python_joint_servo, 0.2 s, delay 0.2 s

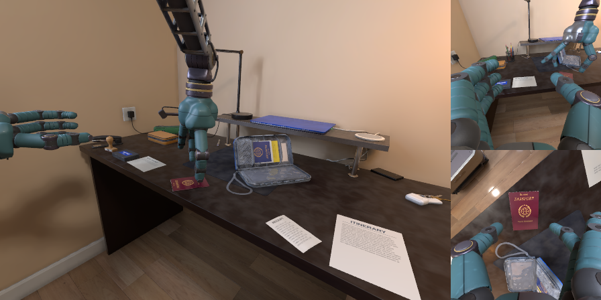R joints -38 88 -25 43 14 60 -27, 772 310 75, -1 7 -100, 59 81 5, 122, tips 0 -76 232, 37 157 213, 0 75 235, -37 157 213. L joints 78 49 4 116 97 78 -99, 522 609 185, 99 -12 -7, -12 -99 -5, 131, tips 0 81 232, 37 -79 235, 0 -79 235, -37 -79 235. Torso joints 127. Camera 284 -178 361, 76 56 -32, 60 -80 3
right.servo_j([-0.668, 1.530, -0.432, 0.754, 0.243, 1.050, -0.474])
right.gripper.move(0.122)
right.move_thumb(0.000, -0.076, 0.232)
right.move_index(0.037, 0.157, 0.213)
right.move_middle(0.000, 0.075, 0.235)
right.move_ring(-0.037, 0.157, 0.213)
left.servo_j([1.367, 0.853, 0.077, 2.025, 1.692, 1.368, -1.723])
left.gripper.move(0.131)
left.move_thumb(0.000, 0.081, 0.232)
left.move_index(0.037, -0.079, 0.235)
left.move_middle(0.000, -0.079, 0.235)
left.move_ring(-0.037, -0.079, 0.235)
torso.move(0.127)

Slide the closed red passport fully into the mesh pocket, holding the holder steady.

right.servo_j([-0.673, 1.598, -0.455, 0.660, 0.213, 1.093, -0.459])
right.gripper.move(0.110)
right.move_thumb(0.000, -0.071, 0.232)
right.move_index(0.037, 0.164, 0.206)
right.move_middle(0.000, 0.067, 0.235)
right.move_ring(-0.037, 0.164, 0.206)
left.servo_j([1.367, 0.855, 0.077, 2.023, 1.688, 1.370, -1.722])
left.gripper.move(0.118)
left.move_thumb(0.000, 0.078, 0.232)
left.move_index(0.037, -0.071, 0.235)
left.move_middle(0.000, -0.071, 0.235)
left.move_ring(-0.037, -0.071, 0.235)
